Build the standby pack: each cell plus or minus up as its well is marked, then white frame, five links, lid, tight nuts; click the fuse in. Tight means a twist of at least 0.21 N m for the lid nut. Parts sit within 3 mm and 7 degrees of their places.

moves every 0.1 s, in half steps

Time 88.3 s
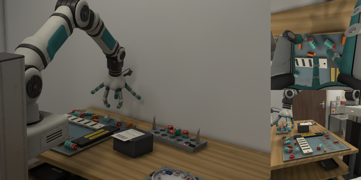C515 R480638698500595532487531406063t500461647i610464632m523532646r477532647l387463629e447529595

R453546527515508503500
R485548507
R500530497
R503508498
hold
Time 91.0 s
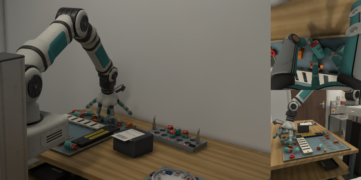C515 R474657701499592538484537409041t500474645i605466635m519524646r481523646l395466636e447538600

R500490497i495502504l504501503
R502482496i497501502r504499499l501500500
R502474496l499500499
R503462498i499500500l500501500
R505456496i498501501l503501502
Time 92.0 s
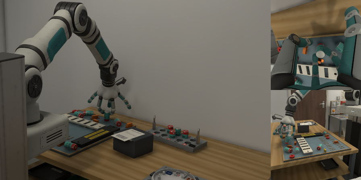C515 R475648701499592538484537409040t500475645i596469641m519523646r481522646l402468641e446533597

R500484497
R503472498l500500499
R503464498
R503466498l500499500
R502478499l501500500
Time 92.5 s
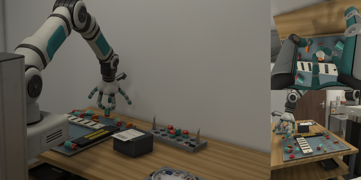C515 R475642701499592538485538409040t500475645i596469641m519523646r481522646l402468640e445530596

hold
hold
hold
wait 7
R507468487498500501500t500501500r504498499l500500501
R515440473496498501500t500502499i498501501m496498498l502501502
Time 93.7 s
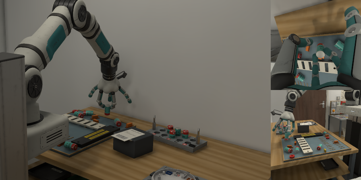C515 R476639700498593538484537408040t500475645i596469641m519523646r481522646l403469641e445528594

R535444444489498499500i496501502r504497498l504501503
R554468414480496498500i495502503m495498498r504498498l505502503
R564482403478496497500l504501502
R564490401476496499500i497501502
R563494399476496499500i498501501l502501501
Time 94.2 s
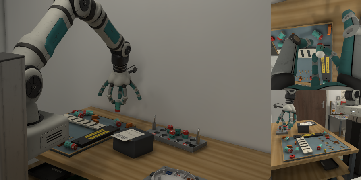C515 R489630679499597522488522403038t500476644i591470644m519522646r481521645l408470644e450519585

R566494399476496499500i498501501l502501501
R572494404478494497500
R579496410480494498500
R590500424486496498500l501500500
R600502439493496501500
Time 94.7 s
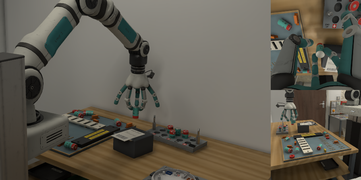C515 R510630654500600505493505400038t500476644i590471645m519522646r481521645l410471645e458518579

R609508457498496501500
R613508469504496499500
R614510476506496498500
R616510479509496498500
R615510481509496498500
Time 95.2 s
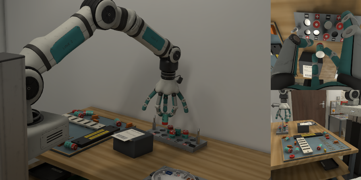C515 R541632646499600508496508400038t500476644i590471645m519522646r481521645l411471645e474529577

R615512481509496498500
R606520482509496498500
R594530484509496498500
R560542488
R523548494
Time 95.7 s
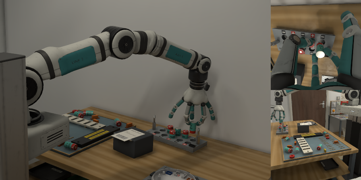C515 R568640642499599515500515401038t500476644i590471645m519522646r481521645l411471645e488552575

R502530499
R497508500
hold
hold
hold
hold
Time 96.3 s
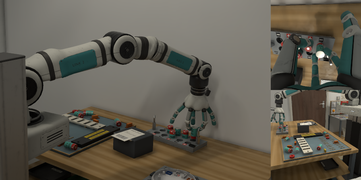C515 R568645642500599515500515401038t500476644i590471645m519522646r481521645l411471645e489555575

R494496499
R493496498
hold
R497498500
hold
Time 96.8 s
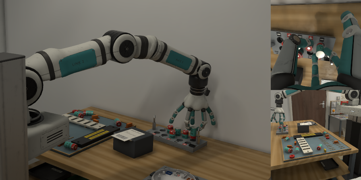C515 R568644643500599515500515401038t500476644i590471645m519522646r481521645l411471645e488554575

hold
hold
hold
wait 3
R499502498494498499500
R500506497490498500500
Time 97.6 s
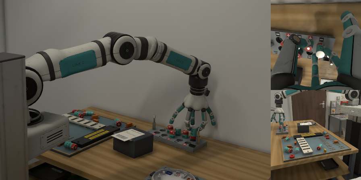C515 R568645643500599513501513401038t500476644i590471645m519522646r481521645l411471645e488555576

R498508497493500501500
R498506494
R496502495
R496504495
R496508498
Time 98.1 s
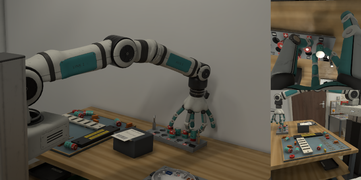C515 R568648642500599511501511401038t500476644i590471645m519522646r481521645l411471645e489558576

R499512498
R499514498
R499514498
R497508500
hold
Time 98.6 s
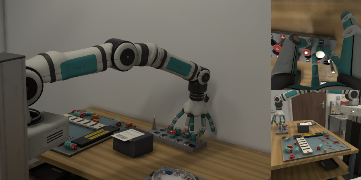C515 R568651642499599510501510401038t500476644i590471645m519522646r481521645l411471645e489561577

hold
R498496497
hold
hold
hold
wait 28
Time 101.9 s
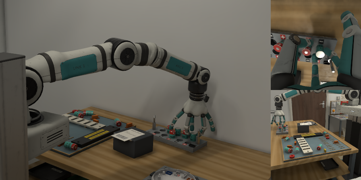C515 R568651642500599511501511401038t500476644i590471645m519522646r481521645l411471645e489560577

R499498498
Rt500497501i506498497m498501500r502502500l494498497
Rt500490502i513495492m501506501r499507501l487496492
Rt500486502i520493486m503509501r496510501l480494487
R496496498t500488502i517494488m503509501r496510501l486495491
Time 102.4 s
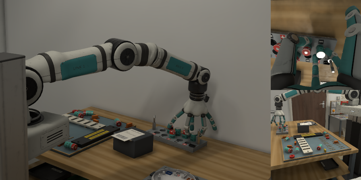C515 R568651642500599511501511401049t500468646i601467638m521526646r480526646l400468639e489561577

R496490498i512496491m503507500r497507501l490497493
R497460500m502503500r499503500l494498495
R491432502
R461426521499498498500m500499500l497499497
R430438543499494498500
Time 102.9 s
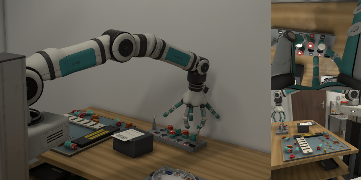C515 R565640644500599510501510401062t500461647i613463629m523532647r477532646l388464630e486551577

R408464560500492500500
R400486564498492501500
R398496565498492501500
R400496564500492500500
R399498562500492500500
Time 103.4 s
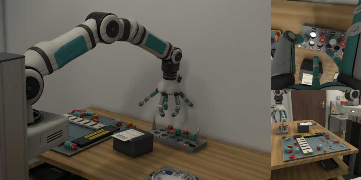C515 R538635662500600510509510401062t500461647i613463629m523531647r477532646l387464629e473539584

R398498565500492500500
R398498565498492501500
R400496564498492501500
R400498564501494502500
R400498564501494502500
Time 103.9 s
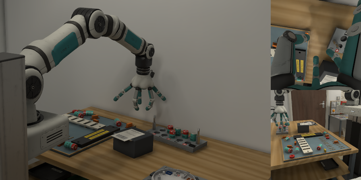C515 R510635680499600509516509402062t500461647i613463629m523531647r477532646l387464629e461537593

R400500564500492500500
R402506563500492500500
R414530553501492502500
R434550542501494502500
R465560523
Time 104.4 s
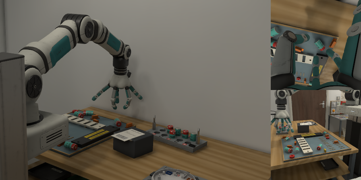C515 R486641696498600508522508403062t500461647i613463629m523531647r477532646l387464629e450545602

R489554506
R500532497
hold
hold
hold
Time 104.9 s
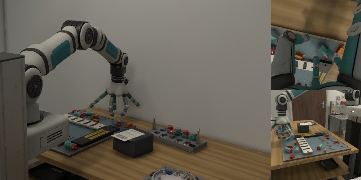C515 R484649697498600509522509403062t500461647i613463629m523531647r477532646l387464629e450549603

hold
hold
R502498496
R503498495
R503498495
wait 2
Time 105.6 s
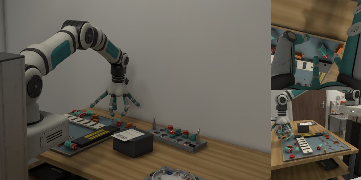C515 R485649697498600509522509403062t500461647i613463629m523531647r477532646l387464629e451549603

R499518496500498500500
R498536494
R499536496499498498500
R500522497
R500514497
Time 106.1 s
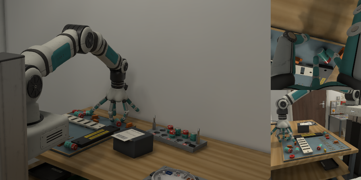C515 R485657696498600508524508403062t500461647i613463629m523531647r477532646l387463629e451553604

R500506497
R502502496
hold
R500498497
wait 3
Rt500504500m498497500r501497500
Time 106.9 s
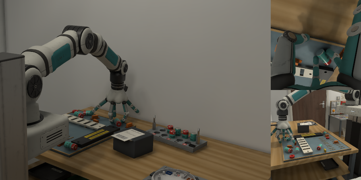C515 R485658696498600508524508403061t500461647i613463629m523531647r477532646l387464629e451554605

R500500497t500508500m496495500r503495500
Rt500510500m494492500r505492500
R500500497t500508500m493491500r507491500
Rt500506500m499498500r503496500
R500496497t500501499m498499499r501500499
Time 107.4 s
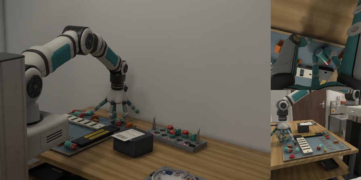C515 R485658696498600508524508403043t500473647i613463629m519524647r481524647l387464629e451554605

R500494497t500503498i498501502m497499498r503499498l504501504
R500492497i495502504m496498498l506502505
R502484496t500504499i494502505m496497499r504497499l506502505
R502476496i494502505m496497499l506502505
R500466497i494502505l506502505
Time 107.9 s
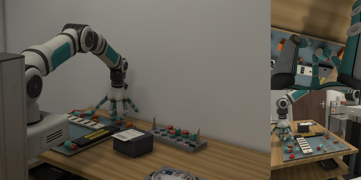C515 R485655696498600508524508403038t500477645i606465635m519522646r481523646l394466635e451552604

R500456497i494502505l506502505
R500452497l505502504
R500454497l502501501
R500464497i499500500
R500472497i501500499l501500500
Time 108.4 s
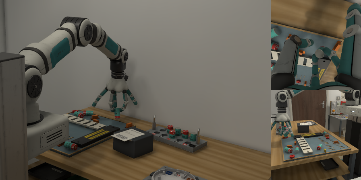C515 R485644696498600508524508403038t500477645i601467639m519521646r481522646l400468639e450546602

R500486497i500500499l503501502
R500494497i498501501
Ri496501502l503501502
Ri496501502
hold
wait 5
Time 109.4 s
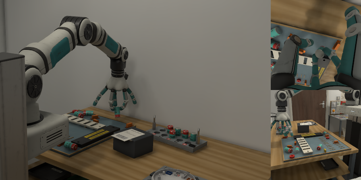C515 R485643696498600508524508403038t500477645i596469641m519521646r481522646l403469641e450546602

R504468489
R509442475500502500500t500501499i499501501m495498498r505498498l502500501
R524444443498508501500t500502499i497501502l503501502
R539466411496512501500i496501503l504501502
R545480396494514499500i495502503l504501502
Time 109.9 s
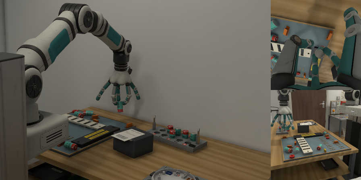C515 R490633685499600507519507402036t500479644i594469642m519521646r481522646l406469643e451532595

R544488394494514499500i496501502
R545492396494512499500i496501502l503501501
R548492396494512499500l503501501
R557494401499514498500
R569496413504516499500
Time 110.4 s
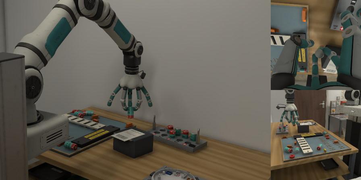C515 R503631657500600504506504400036t500479644i589471645m519521646r481522646l411471645e455517580

R584498429512516498500
R596502444519516498500
R606504460525514496500
R610506471529514498500
R609508477532514498500
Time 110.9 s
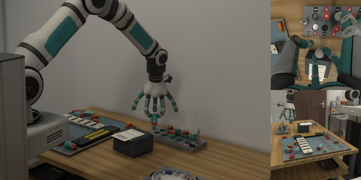C515 R530632644503597523492523403036t500479644i589471645m519521646r481522646l411471645e466516570

R608510478530514496500
R602518478529512498500
R590530482527510499500
R555542489517506499500
R518544496
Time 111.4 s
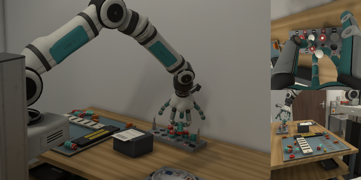C515 R555640640507589545483545412036t500479644i589471645m519521646r481522646l411471645e480526565

R498528501
hold
hold
hold
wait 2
R497498500
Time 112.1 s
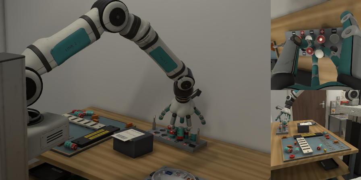C515 R555644640508589545483546413036t500479644i589471645m519521646r481522646l411471645e481528566

R496498501
hold
hold
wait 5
R499498496502502499500
R501500494504502499500
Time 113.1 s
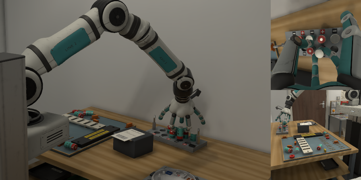C515 R555644640508589545483546413036t500479644i589471645m519521646r481522646l411471645e481528566

R501502494
R496504495
R495504497
R496506498
R499510498
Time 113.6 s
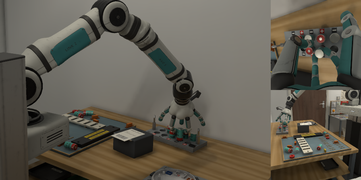C515 R554645640508588546482547414036t500479644i589471645m519521646r481522646l411471645e481529566

R499512498
R499514498
R499514498
hold
hold
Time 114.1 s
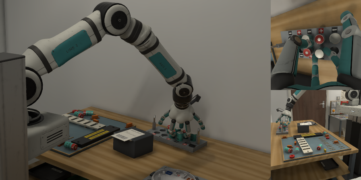C515 R555649640508588546482547414036t500479644i589471645m519521646r481522646l411471645e482531567

hold
hold
R499498498
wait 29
R499498498
R499500498t500496501i506498497m497502499r503501499l494498497
R499498498t500488502i513496492m501507500r499506500l484495491
Rt500483503i522493485m504510501r497509501l481494489
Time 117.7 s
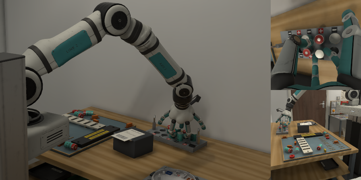C515 R555650640508588546482547414041t500475645i594469643m519523646r480524646l405469642e482531567

R497494500t500486502m504510501r497509501l483495488
R496490498i512496490m504508501r497507501
R494462499m502503500r498503500
R484434502500498500500r499500500l497499497
R446436515500494500500i501500499
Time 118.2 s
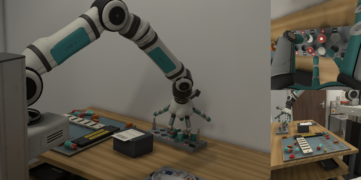C515 R553642640508588547483547414063t500461647i612463629m523532646r477532647l389464631e480526565

R406458526498492501500
R386480534498490501500
R385492535498488501500l497499497
R384498533498488501500
R385498532500488503500
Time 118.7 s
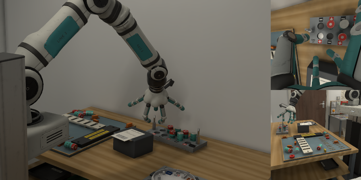C515 R524636649503589546491546412062t500461647i613463629m523532646r477531647l389464631e465514568

R385498532500488503500l498499498
R385498532500490503500
R384498533500490503500
R384498533500488503500
R384498531500488503500
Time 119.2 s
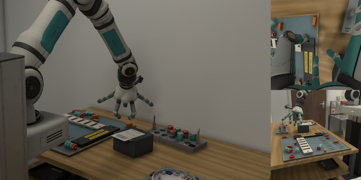C515 R492636659497589545499545411062t500461647i613463629m523532646r477531647l387463629e452508571

R385498532500488503500
R385498532500488503500
R387498531500488503500
R387496531501488502500
R385498532502490503500
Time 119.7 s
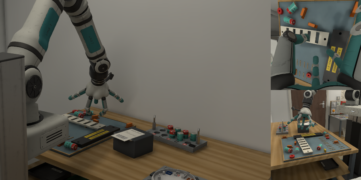C515 R460636668491589544508545411062t500461647i613463629m523532646r477531647l387463629e439506575

R385498532502490503500
R388498533500488503500
R388498533500488503500
R388500533502488503500
R391512530502490503500
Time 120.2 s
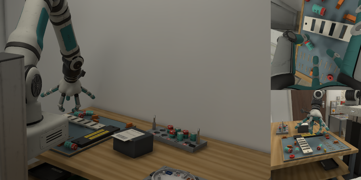C515 R428637677485589544517546413062t500461647i613463629m523532646r477531647l387463629e427507580

R404526527502490503500
R443542515
R482548504
R500530497l501500500
R502508496
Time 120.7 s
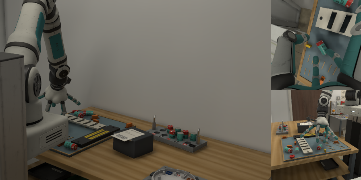C515 R414647682482588543520547414062t500461647i613463629m523532646r477531647l387463629e422514588

hold
Rl496499497
R502498499l496499496
hold
R502508496l499500499
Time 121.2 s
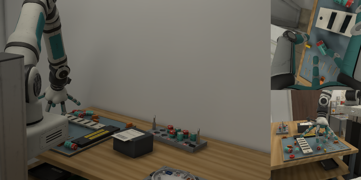C515 R414647682482588544520547414062t500461647i613463629m523532646r477531647l388463629e422514588

R505526493
R505536493
R503530498
R500518497
R500510497
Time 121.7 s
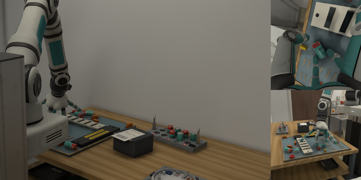C515 R415655681482588544520547414062t500461647i613463629m523532646r477531647l387463629e423518592

R500504497
hold
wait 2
R502498496
R503498495
hold
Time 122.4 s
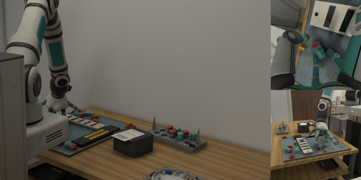C515 R415655681482588544520547414062t500461647i613463629m523532646r477531647l387463629e423519592

hold
hold
R500500497t500504500m498498500r502497500
R500502497t500508500m496495500r504495500
R500502497t500511500m494492500r506492500
Rm493491500r507491500
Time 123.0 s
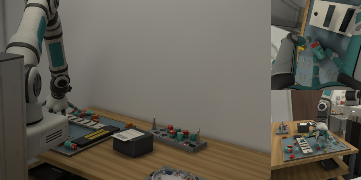C515 R415656681482588544520547414048t500470647i613463629m520527647r480526647l387463629e423519592

R500500497t500506500m496495500r501499500
Rt500502499i500500501m499500499r502499499
Rt500503498i497501503m498499498r503499498l505501504
Ri495502505r504498498l506502505
Rt500504499i494502505m496497499r505496499l506502505
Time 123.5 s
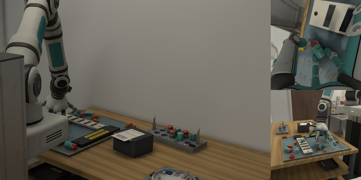C515 R415656681482588544520547414042t500475645i610464632m520524646r481524646l392465633e423519592

Ri494502505m496497499r504497499l506502505
R503496498i494502505r504497499l506502504
R503492498i494502505l506502504
R500484497i494502504l506502504
R502474496i497501502
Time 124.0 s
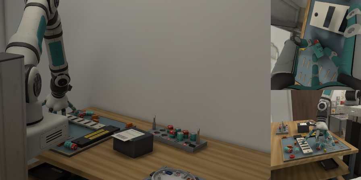C515 R416654681482588544520547414038t500478645i601467639m519523646r481522646l400467639e423518592

R503462498i498501501l503501502
R503454498i497501502l503501502
R503452498
R505456496
R503464498i498500501
